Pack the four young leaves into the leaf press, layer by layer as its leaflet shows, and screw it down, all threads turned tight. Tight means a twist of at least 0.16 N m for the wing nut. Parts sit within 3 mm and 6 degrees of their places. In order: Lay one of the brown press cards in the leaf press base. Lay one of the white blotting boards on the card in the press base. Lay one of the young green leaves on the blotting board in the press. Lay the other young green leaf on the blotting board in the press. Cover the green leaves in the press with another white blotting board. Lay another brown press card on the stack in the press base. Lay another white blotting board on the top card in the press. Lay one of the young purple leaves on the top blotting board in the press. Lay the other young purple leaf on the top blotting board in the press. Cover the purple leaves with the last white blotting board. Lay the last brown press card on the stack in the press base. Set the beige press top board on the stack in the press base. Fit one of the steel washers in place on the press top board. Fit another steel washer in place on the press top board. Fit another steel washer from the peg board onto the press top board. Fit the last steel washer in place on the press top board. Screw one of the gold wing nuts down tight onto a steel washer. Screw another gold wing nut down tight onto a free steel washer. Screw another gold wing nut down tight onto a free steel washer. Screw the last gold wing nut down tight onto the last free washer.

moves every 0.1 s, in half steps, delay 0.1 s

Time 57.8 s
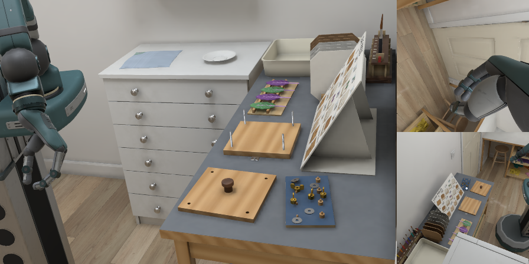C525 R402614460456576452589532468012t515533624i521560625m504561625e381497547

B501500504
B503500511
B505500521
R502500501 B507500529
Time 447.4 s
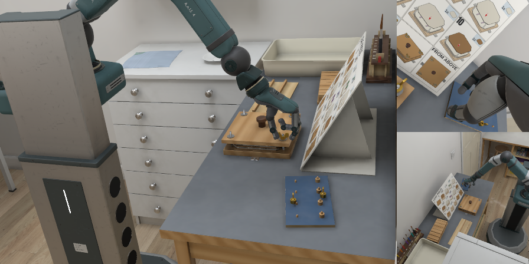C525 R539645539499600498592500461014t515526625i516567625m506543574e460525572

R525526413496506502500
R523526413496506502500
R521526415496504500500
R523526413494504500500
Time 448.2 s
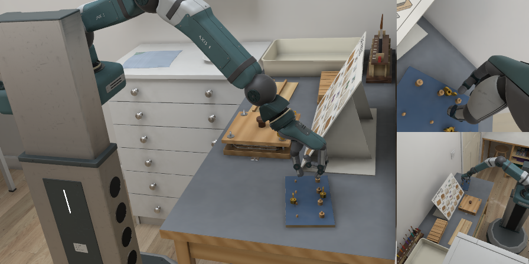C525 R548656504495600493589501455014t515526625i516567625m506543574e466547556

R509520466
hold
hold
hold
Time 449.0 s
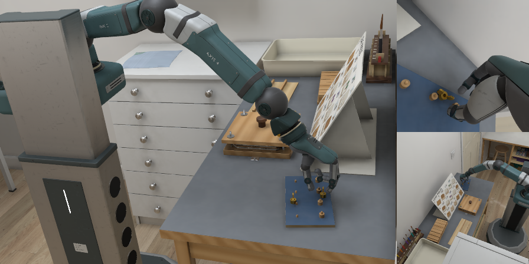C525 R554663499495599491590501456014t515526625i516567625m506543574e468559553

R502518500
R500508500
hold
Rt500507500i500497501
hold
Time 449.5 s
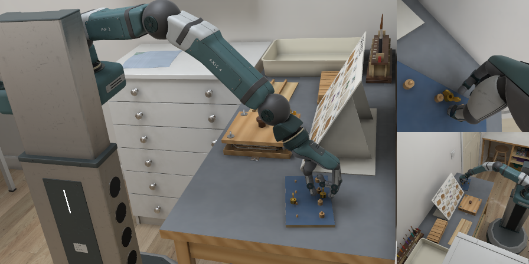C525 R554666499495599491590501456014t515526625i516567625m506543574e469563553

Ri500496500
Rt499506500i500493500
Rt499505500
Rt500506500i501494500
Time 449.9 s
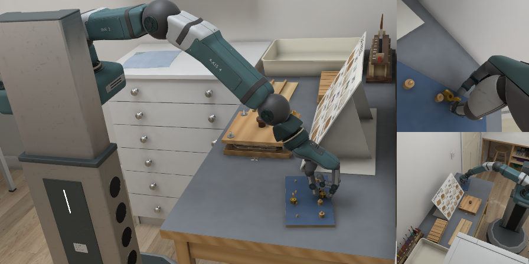C525 R554666499495599491590501456005t515533625i516562626m506543574e469563553

Rt500506500i501493500
Rt500506500i500493500
Rt500503499i500495499
Rt501508497i501492497m500500499
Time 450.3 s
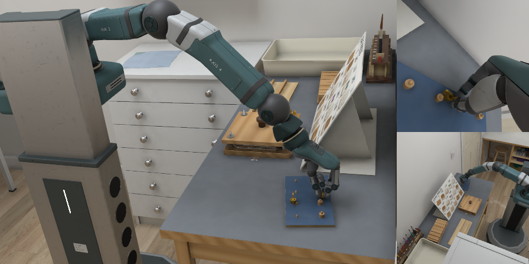C525 R554666499495599491590500456000t515540625i516556627m506543574e469563553

Rt501513495i502490496m500500497
Rt502518493i502489495
Ri502490496m500500497
R500496500t502516494i502490495m500500497
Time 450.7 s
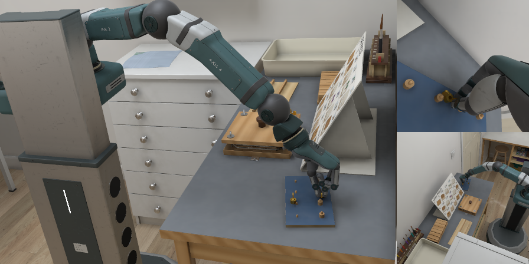C525 R554666499495599491590501456000t515539625i517551625m506543572e469563553

R500482500m500500497
R496466504
R481456525500498500500m500500497
R464458547
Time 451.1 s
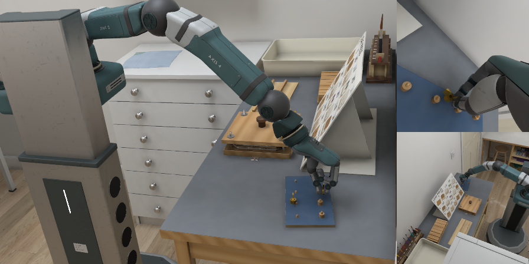C525 R554663500495599491590500456000t515541624i517554626m506544568e468560554

R446466570500496500500
R437476584500494502500i502486495m500500497
R431482592500492502500
R431484592502492502500
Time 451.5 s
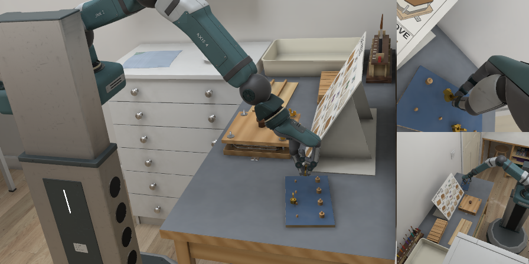C525 R544656512496599491591500459000t515542624i517554626m506544566e465541559

R431484592502492502500m500501499
R431484592502492502500
R431484592502490502500
R431484592500490502500
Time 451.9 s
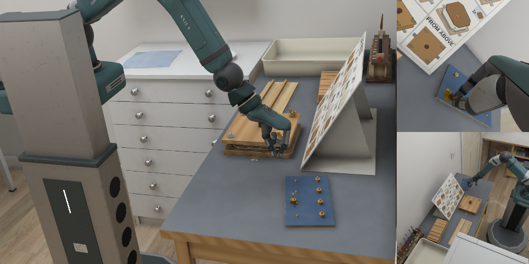C525 R530652531496599491593500464000t515542624i517554626m506544563e459527567

R431484592500488502500
R431484594502488502500
R433486594502488502500
R435490590502486502500
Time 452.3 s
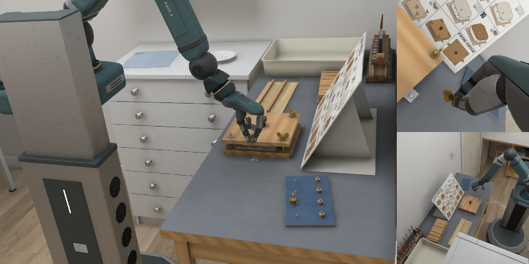C525 R517649547497599490596500471000t515542624i517554626m506545563e453516575

R445502578500488502500
R456514564502490502500
R475514537502494502500
hold
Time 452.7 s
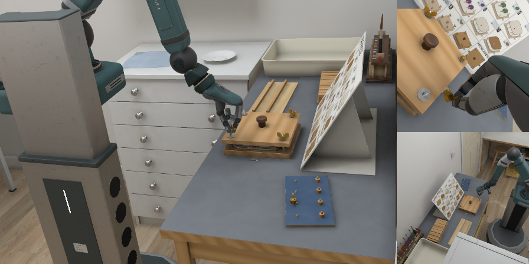C525 R504648564497599490598501479000t515542624i517554626m506545563e450512582

hold
Rt503513496
hold
R500500502
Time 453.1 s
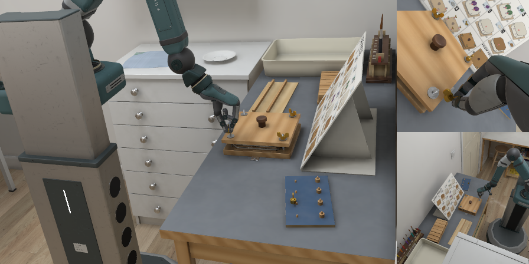C525 R502649567497599491598501481000t515542624i517554626m506545563e451512582

R500500502
R500500502
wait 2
R500500508498496496500
R502500514496494492500
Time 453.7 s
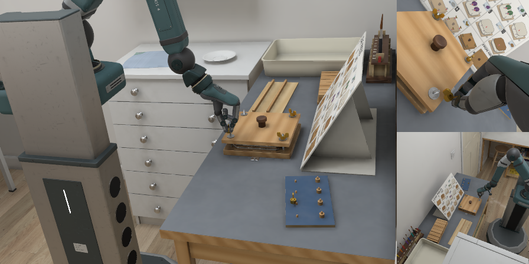C525 R502649568497600491598501481000t515542624i517554626m506545563e451512582

R503500516494492490500
R503500516494492490500
R501502516496492490500
R501502516496494492500
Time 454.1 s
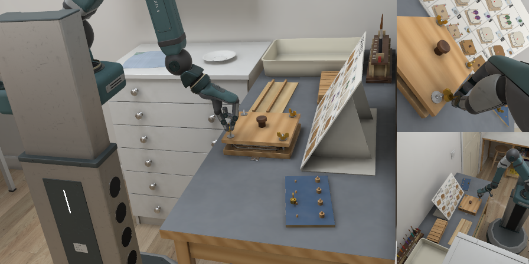C525 R503649570502599487599496485000t515542624i517554626m506545563e452513584

R502502512498496494500
R502504506
R500504502
R500504500
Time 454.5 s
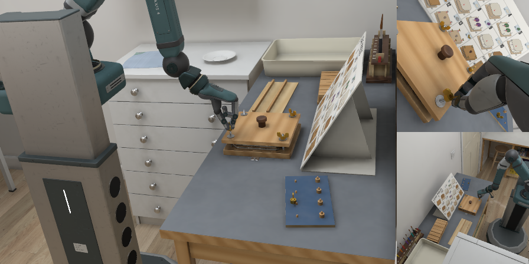C525 R504650572508599485599490489000t515542624i517554626m506545563e454514584

R500504500
R500506500
hold
hold
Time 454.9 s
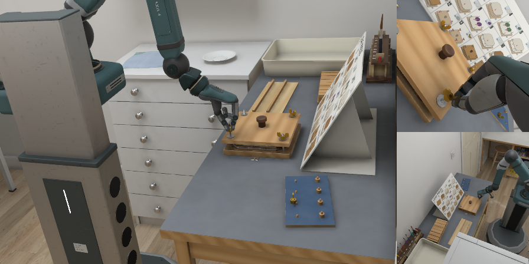C525 R504651572508599485599490489000t515542624i517554626m506545563e455515584

hold
R500502500
R500508500
R500512500
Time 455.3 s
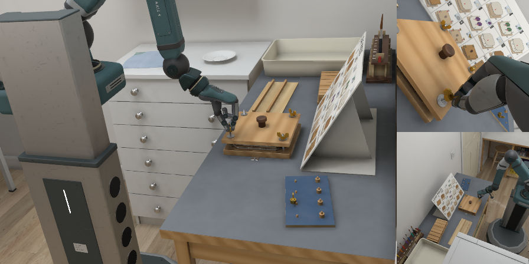C525 R504651572508599485599490489000t515542624i517554626m506545563e455515584

R498514500
R500496500t505513495
hold
hold
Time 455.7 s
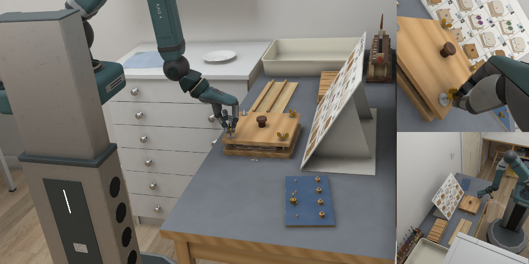C525 R503652572508599485599491489000t514542624i517554626m506545563e455515584

R500502500
hold
hold
R500492500
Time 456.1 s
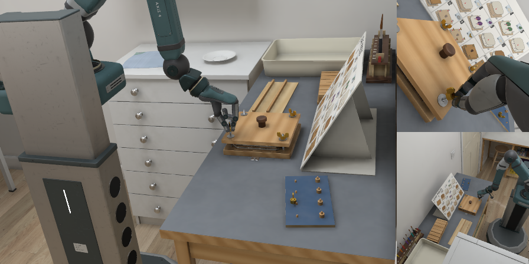C525 R504651572508599485599491489000t515542624i517554626m506545563e455515584

R500486500
hold
hold
hold
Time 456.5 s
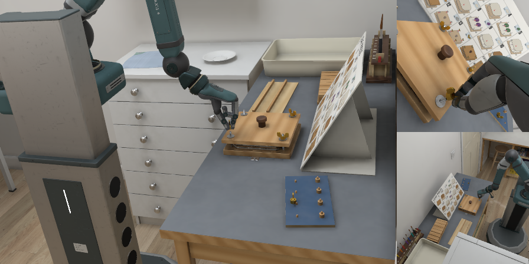C525 R504650572508599485599490489000t515542624i517554626m506545563e454514585

hold
hold
R500498500
R500498498
hold
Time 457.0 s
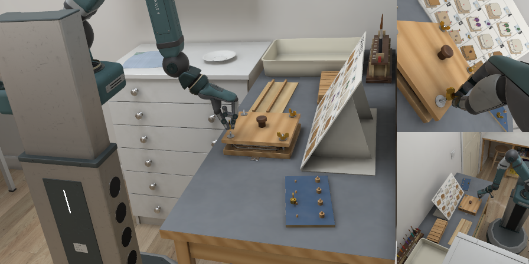C525 R504650572508599485599490489000t515542624i517554626m506545563e454514585

hold
hold
R500500502492490498500
R498502502484482495500
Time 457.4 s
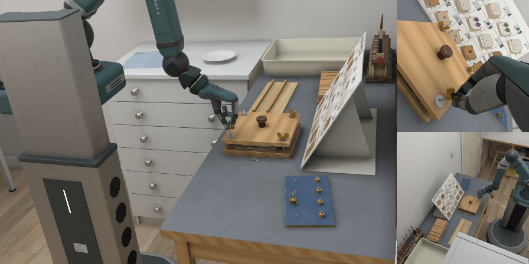C525 R504649572508598485599490489000t515542624i517554626m506545563e453513584

R498504504480480495500t505513495
R500502504480480495500
R500502504478480493500
R498502504480480493500
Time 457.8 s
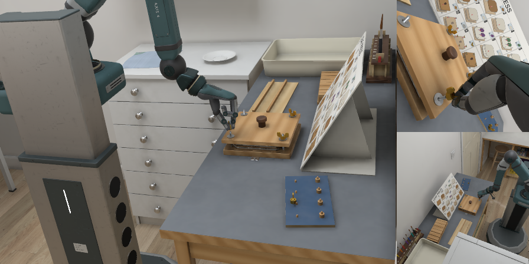C525 R504650572515595472599486506000t515542624i517554626m506545563e455515585

R500502502486488496500
hold
hold
hold
R500502502
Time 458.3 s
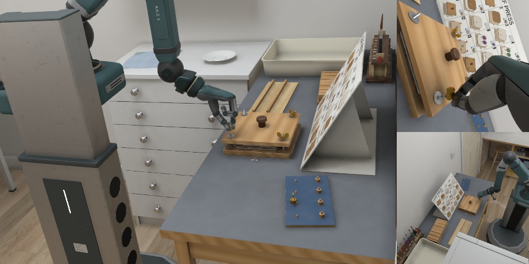C525 R504650572519592466598485514000t515542624i517554626m506545563e457517585

R500506502
R500506502500500500500
R500506500
R500504500
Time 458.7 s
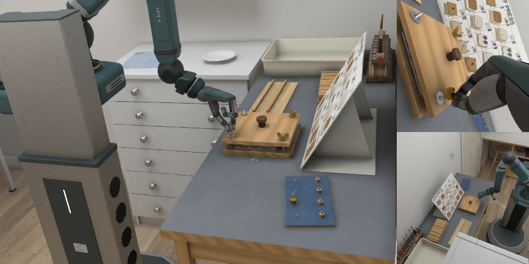C525 R504651573519592466598485514000t515542624i517554626m506545563e458518585

R498504500
Rt506513495
R500502500
hold
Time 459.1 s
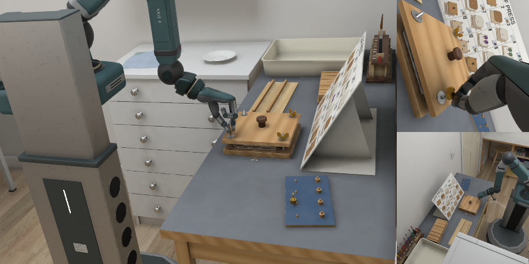C525 R504652573519592466598485514000t516542624i517554626m506545563e459518585

hold
R500502500
hold
R500504500
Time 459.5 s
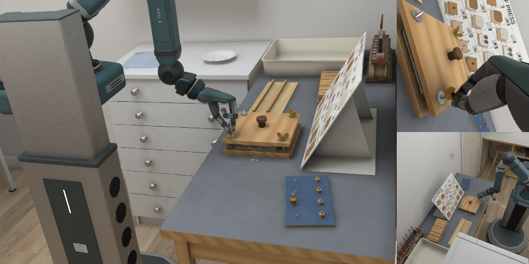C525 R504652572519592466598485514000t516542624i517554626m506545563e459518585

hold
hold
R500500500
hold
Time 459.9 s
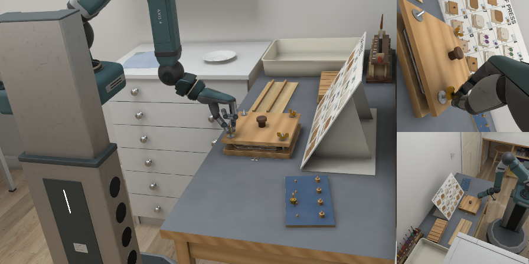C525 R504652572519592466598485514000t516542624i517554626m506545563e459519585

hold
R500502500
R500506500
R500508500
R500508500
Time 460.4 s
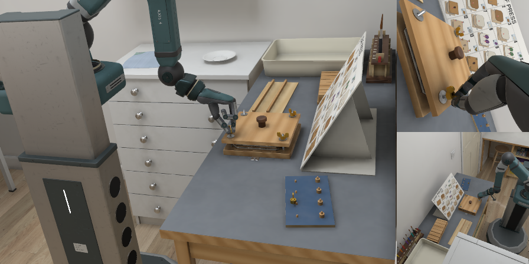C525 R504653572519592466598485514000t516542624i517554626m506545563e460519584

R500506502
hold
R500500502
hold
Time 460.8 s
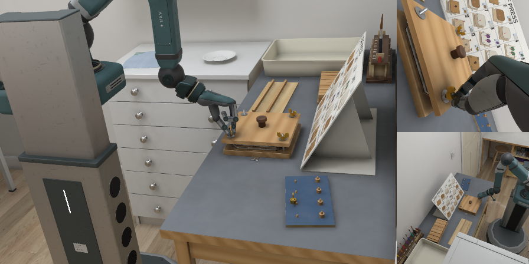C525 R504654572519592466598485514000t516541624i517554626m506545563e461521584

hold
R500500502510508504500t503507498i501493497
R500502504518516505500t499500500i500499500
R500502504522518507500t501498500i500502500
R498502506522518507500t502496500i500504500
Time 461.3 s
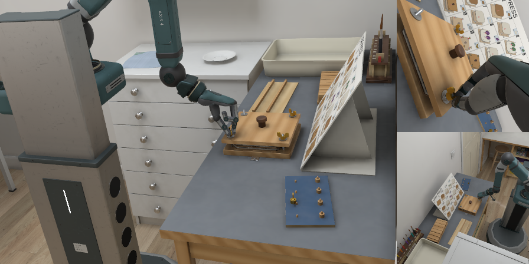C525 R504654572516594471599486508000t514541624i517555626m506545563e460520584

R498500508522520509500t502489500i499510499m500500502
R498500510522520509500t503475499i499522498m500499505
R500498508522520507500t502475498i499521497m500499504
R502498506520520507500t500487499i499512499m500499507
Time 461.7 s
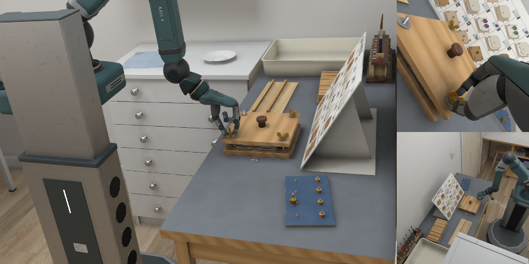C525 R503655574507598484599491492011t516529624i516566626m506544565e458518584

R502498506520520507500t499498500i499501500m500500506
R498498504518520507500t499503501i500496501m500500505
R488498486512518506500i500497501
R475500469504514502500m500500501
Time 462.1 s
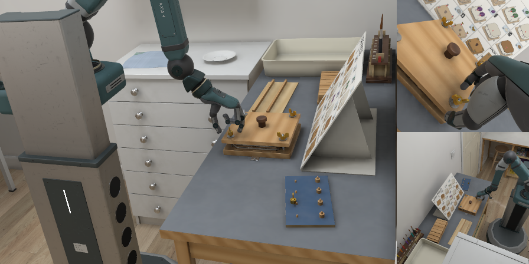C525 R503654576501600498597498477029t515517624i515577625m506543573e456516585

R453500480500510500500m500500501
R438500504500504500500
R447500530500496500500
R471502545500488500500i500495500
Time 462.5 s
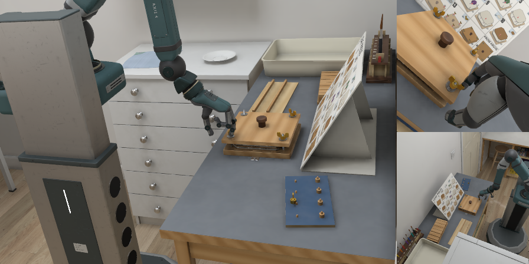C525 R497654573500600500595500470028t515518624i515579626m506543574e454514582

R511502544500486502500
R545502529500488502500i501495500
R558500500500496500500
R551502472500504500500
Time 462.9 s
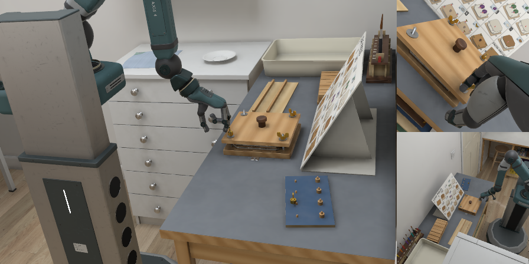C525 R495654580500600499597500478025t515518624i515573625m506543574e455514586

R521502455500512500500i500503500
R486500454500514500500i500505500
R455500475500510500500i499505500
R440500500
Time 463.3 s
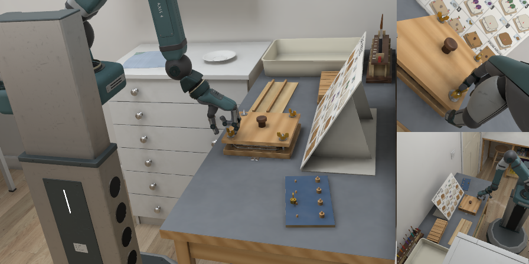C525 R500655574500600500596500472026t515518624i516574625m506543574e455515583

R451500528500496500500i499499500
R475502545500490500500i500495500
R515502542500486500500i500494500
R547502526500490500500
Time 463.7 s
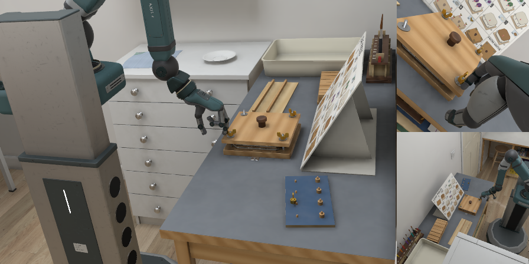C525 R491655578500600500596500474028t515518624i514579625m506543574e454514584

R558500496500498500500i501498500
R549502470500504502500
R519502455500510500500i500503500
R484500454500514500500i499505500
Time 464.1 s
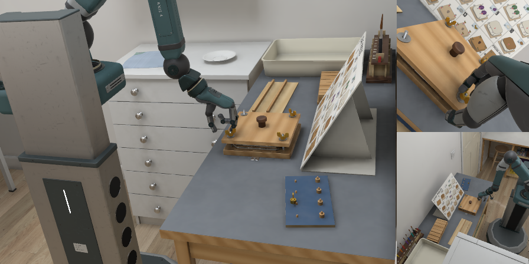C525 R501655578500600499597500476024t515518624i516570625m506543574e456516585

R453498476i499505500
R440500502i499502500
R453500530500496500500i499499500
R479502545500490500500i500496500
